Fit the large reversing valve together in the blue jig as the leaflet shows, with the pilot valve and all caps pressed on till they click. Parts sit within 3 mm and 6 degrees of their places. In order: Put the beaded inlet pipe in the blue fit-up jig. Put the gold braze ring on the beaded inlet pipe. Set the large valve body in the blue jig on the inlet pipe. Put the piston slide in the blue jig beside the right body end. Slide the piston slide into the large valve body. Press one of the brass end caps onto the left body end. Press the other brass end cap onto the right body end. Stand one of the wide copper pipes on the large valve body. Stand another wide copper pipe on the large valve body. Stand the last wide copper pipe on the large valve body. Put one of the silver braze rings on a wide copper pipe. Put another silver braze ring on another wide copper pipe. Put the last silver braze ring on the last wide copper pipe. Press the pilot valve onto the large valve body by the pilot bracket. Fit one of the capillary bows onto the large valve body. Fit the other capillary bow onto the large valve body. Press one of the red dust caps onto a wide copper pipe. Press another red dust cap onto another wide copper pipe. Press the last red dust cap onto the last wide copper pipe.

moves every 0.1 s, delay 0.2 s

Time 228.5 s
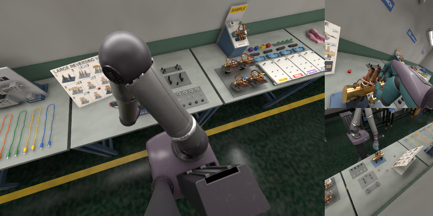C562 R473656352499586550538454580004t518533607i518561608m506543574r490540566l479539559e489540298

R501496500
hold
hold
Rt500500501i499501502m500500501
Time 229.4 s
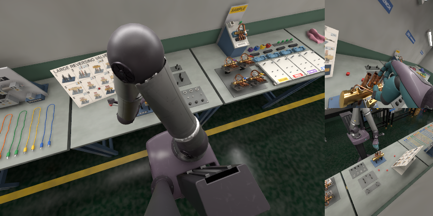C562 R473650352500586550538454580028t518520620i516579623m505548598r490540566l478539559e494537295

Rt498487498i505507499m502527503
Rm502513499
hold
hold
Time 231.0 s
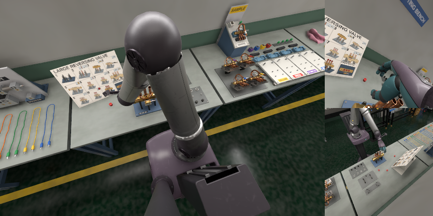C562 R455648367491593537493463592046t515517624i524578625m506579625r490540565l479539559e501534298

R494499532494478495500t500504500i500498500m500499500r500500499l500501500
R495499532494477495500t500499500i500499500m500501500r500500499l500500501
R495499533494477494500t500499500i500501500m500499500l500499500
R495499532494477494500t500499500i500501500l500499500
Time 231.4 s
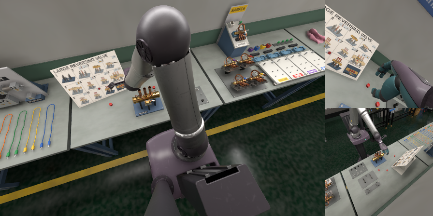C562 R452648378489596527467470590037t515521624i524573625m506574625r490540566l479539559e505534303

R494499532494478494500
R494499532494478495500
R494500533494478495500r500500501l500501500
R495502533494477495500
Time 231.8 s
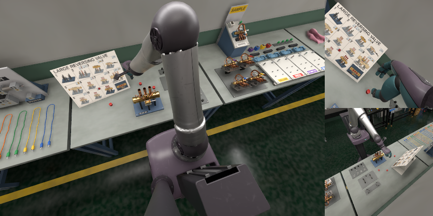C562 R450648389491598518442480579039t515520625i524573625m506573625r490540566l479538560e511537313

R495505533494477495500
R497509533494478495500
R499518534494478495500
R502529533494479495500
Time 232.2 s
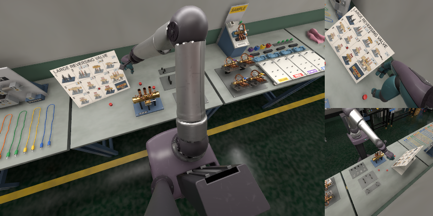C562 R448649400494599508422490561038t515520625i524573625m506573625r490540566l478539560e521544328

R508544528495483496500
R513555521497488497500
R517563512
R519565507500497500500
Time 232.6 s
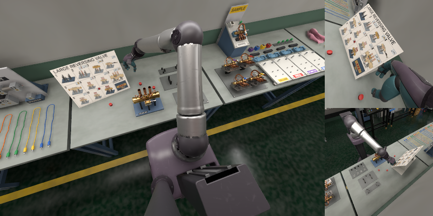C562 R449660410500600501409499542038t515520625i524573625m506573625r490540566l478539560e525560343

R519565504
R517561503
R512551502
R507537500
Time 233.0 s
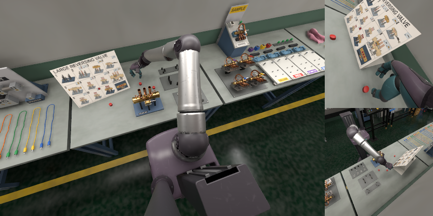C562 R454683413500600500407500538038t515520625i524573625m506573625r490540566l478539560e528576353

R503521499
hold
hold
hold
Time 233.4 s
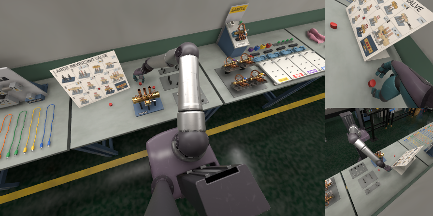C562 R457695414500600500407500538038t515520625i524573625m506573625r490540566l478539560e530586357

R500499499
hold
hold
R499499499
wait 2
R501499499
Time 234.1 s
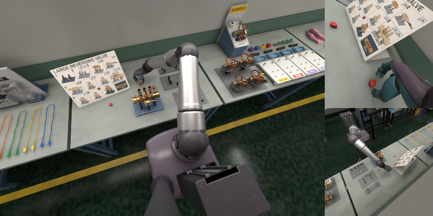C562 R456695414500600500407500538038t515520625i524573625m506573625r490540566l478539560e530587357

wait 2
R501507499
R501515499
R501521499
R501519499
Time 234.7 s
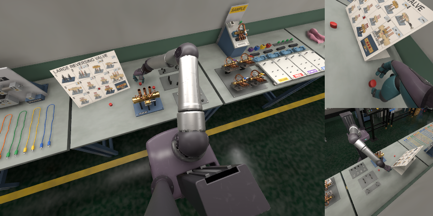C562 R456696414500600500408500538038t515520625i524573625m506573625r490540566l478539560e530587358

R501512499
R501505499
hold
hold
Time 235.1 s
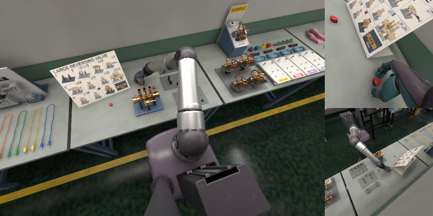C562 R457703414500600500407500538038t515520625i524573625m506573625r490540566l478539560e530592359

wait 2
Rt500505500i500495500m500496500
hold
Rt500505500i500495500m500496500
Rt500505500i500494500m500496500
Rt500504500i500495500m500496500
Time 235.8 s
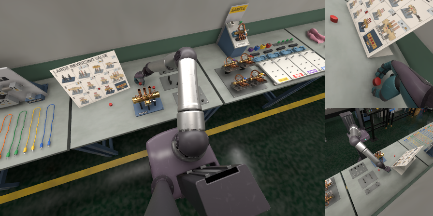C562 R457703414500600500407500538032t515524625i524570626m506570625r490540566l478539560e530593359

Rt500505500i500494500m500496500
Rt500505500i500494500m500496500
Ri500494500m500496500
Rt500499499i500499499m500496500
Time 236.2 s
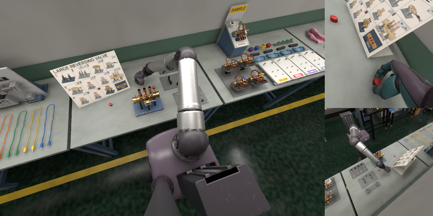C562 R457703414500600500407500538021t515529625i524564626m506566625r490540566l478539560e530593359

Rt500502499i499498499m501500500
Rt501515496i498492498m500496498r500500498l501500499
Rt503528491i498486496m499491496r500500497l501500497
Rm499490495
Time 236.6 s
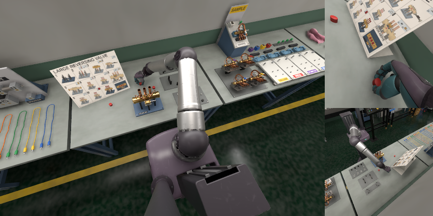C562 R457703414500600500407500538019t515528624i524562625m506562625r490540566l478539560e530593359

Rt503524491m500489495r500500497l501500497
Ri497486494r500500497l500500498
Ri497486495l500500498
Rr500500497l500500498
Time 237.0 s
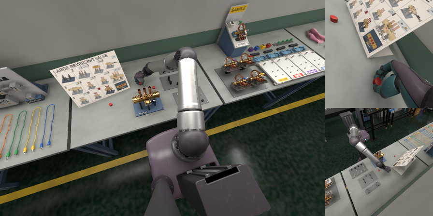C562 R457703414500600500407500538015t515532624i525561626m506563625r490540563l479539557e530593359

hold
Rr500501497l500501498
hold
R500494499r500501498l500501498
R501485499
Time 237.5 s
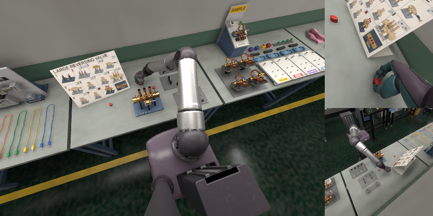C562 R457703414500600500408500538015t515532624i525561626m507563625r490540559l479540554e530593359

R502471497500501500500t504524492r500501498l500501498
R504457493500502500500e499461488
R506446490500503500500
R507439487500503500500t504524491r499502499
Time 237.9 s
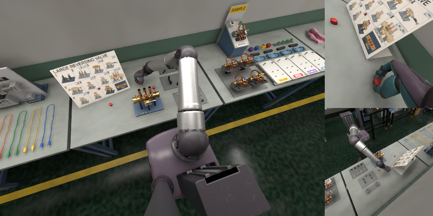C562 R457699413500600500408500538015t515532624i525561626m507563625r490541557l478541552e530589358

R508437486500503500500t504525490i496485494m499489495
R508436486499503500500t504529488i496483494m499487495
R508436487499503500500t504531486i496482493m499486494
R508436487499503500500t505533485i496481492m499485493
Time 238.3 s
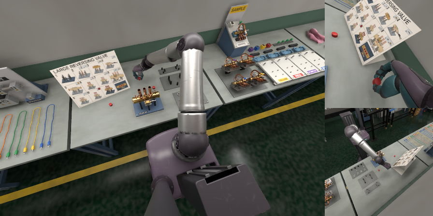C562 R459680410500600501409500541015t515532625i525561626m507562625r490543556l478542551e532572351

R509437484500504500500i496480492
R511438480500505500500
R515443473500507500500
R520451464499509500500
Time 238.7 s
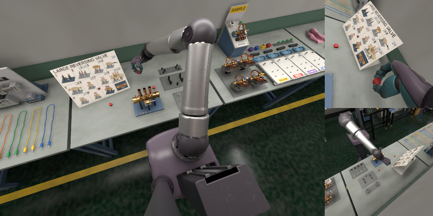C562 R461658405500600500411500545015t516532624i524561626m507563625r490543556l478542551e533555340

R525465455499511500500
R529480449499512500500
R531493445500513500500
R532500443500514500500
